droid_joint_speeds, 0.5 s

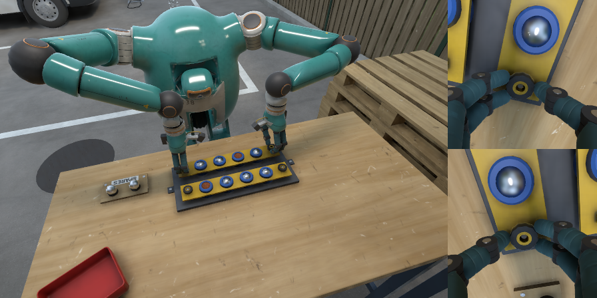R joints 112 53 -105 121 95 -62 96, 366 -105 908, 0 -1 -100, 99 -16 0, 25, tips 0 -21 145, 12 20 147, -12 21 147. L joints 71 68 -61 127 -97 89 -94, 364 204 908, 0 1 -100, -98 -22 0, 24, tips 0 20 145, 12 -21 147, -12 -20 147. Torso joints 473. Base. Camera 923 -73 1493, -70 14 -70, 24 97 -5

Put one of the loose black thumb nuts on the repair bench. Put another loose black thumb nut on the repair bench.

[-0.02, 0.01, 0.03, 0.01, -0.01, -0.02, -0.38, 0.96, 0.000, 0.050, -0.025, 0.000, -0.049, -0.019, 0.000, -0.049, -0.017, -0.01, -0.01, 0.02, -0.01, 0.00, 0.02, 0.40, 0.96, 0.000, -0.054, -0.027, 0.000, 0.042, -0.020, 0.000, 0.044, -0.018, 0.000, 0.000, 0.000, 0.000]
